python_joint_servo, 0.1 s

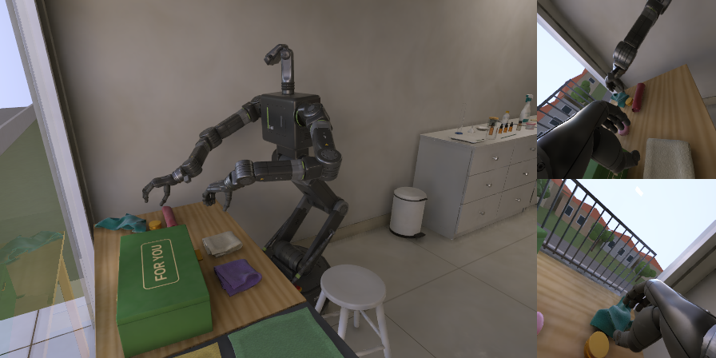R joints 66 9 -83 60 2 -67 90, 689 -74 840, 40 -14 -90, 86 -27 43, 48, tips 14 15 125, 21 78 125, 4 78 125, -13 79 122, -28 81 109. L joints 54 53 -55 85 108 -56 -55, 521 225 889, 9 -22 -97, -37 90 -24, 46, tips 15 -16 125, 21 -77 126, 4 -77 126, -13 -77 121, -28 -79 110. Torso joints 297. Base. Camera 1001 1274 1419, -53 -77 -35, -82 57 -1
right.servo_j([1.155, 0.158, -1.449, 1.045, 0.039, -1.168, 1.564])
right.gripper.move(0.048)
right.move_thumb(0.014, 0.015, 0.125)
right.move_index(0.021, 0.078, 0.125)
right.move_middle(0.004, 0.078, 0.125)
right.move_ring(-0.013, 0.079, 0.122)
right.move_little(-0.028, 0.081, 0.109)
left.servo_j([0.948, 0.927, -0.962, 1.479, 1.880, -0.976, -0.963])
left.gripper.move(0.046)
left.move_thumb(0.015, -0.016, 0.125)
left.move_index(0.021, -0.077, 0.126)
left.move_middle(0.004, -0.077, 0.126)
left.move_ring(-0.013, -0.077, 0.121)
left.move_little(-0.028, -0.079, 0.110)
torso.move(0.297)
base.move(0.000, 0.000, 0.000)

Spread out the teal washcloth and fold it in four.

right.servo_j([1.147, 0.101, -1.444, 0.940, -0.009, -1.186, 1.624])
right.move_thumb(0.015, 0.016, 0.125)
right.move_ring(-0.013, 0.078, 0.122)
left.servo_j([0.934, 0.945, -0.940, 1.480, 1.910, -0.982, -0.991])
left.move_index(0.021, -0.076, 0.126)
left.move_little(-0.028, -0.080, 0.109)
